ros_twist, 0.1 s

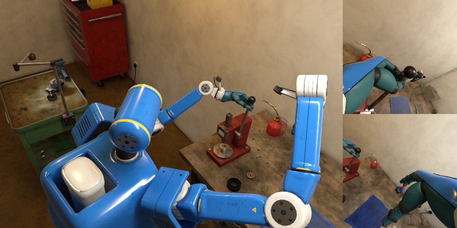R 517 -356 625, 0 0 -100, 100 0 0, 96, tips 15 -12 123, 21 106 124, 4 106 125. L 678 -64 428, -19 -98 -7, -95 16 25, 0, tips 16 -41 123, 21 -54 124, 4 -56 124. Base. Camera -276 -591 1254, 51 57 -64, 75 -67 1

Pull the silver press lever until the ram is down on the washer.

right_twist: {linear: {x: 0.000, y: 0.000, z: 0.000}, angular: {x: 0.00, y: 0.00, z: 0.00}}
right_gripper: {position: 0.096}
right_thumb: {thumb_x: 0.000, thumb_y: 0.000, thumb_z: 0.000}
right_index: {index_x: 0.000, index_y: 0.000, index_z: 0.000}
right_middle: {middle_x: 0.000, middle_y: 0.000, middle_z: 0.000}
left_twist: {linear: {x: -0.114, y: 0.017, z: 0.004}, angular: {x: -0.13, y: -0.71, z: 0.01}}
left_gripper: {position: 0.000}
left_thumb: {thumb_x: 0.000, thumb_y: 0.000, thumb_z: 0.000}
left_index: {index_x: 0.000, index_y: 0.000, index_z: 0.000}
left_middle: {middle_x: 0.000, middle_y: 0.000, middle_z: 0.000}
cmd_vel: {linear: {x: 0.000, y: 0.000}, angular: {z: 0.00}}
